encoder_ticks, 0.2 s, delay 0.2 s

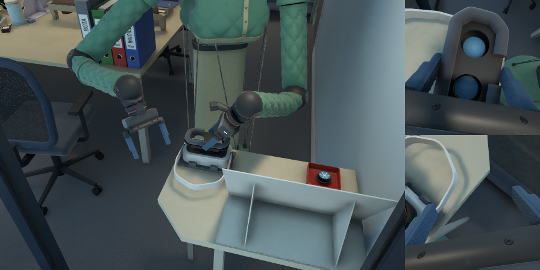R joints 0 50 -10 124 -131 70 2, 645 -359 135, 48 28 -83, 50 -86 0, 110. L joints 21 5 -37 106 54 -100 124, 587 -158 108, -22 -57 -79, -93 36 0, 83. Torso joints 813. Camera 1489 -296 855, -77 10 -63, 12 99 0
2053,2614,1933,3456,562,2850,2074,110,2286,2108,1622,3256,2660,910,3463,83,813

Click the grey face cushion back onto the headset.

2053,2614,1933,3456,562,2849,2074,110,2284,2107,1621,3252,2658,912,3461,73,813
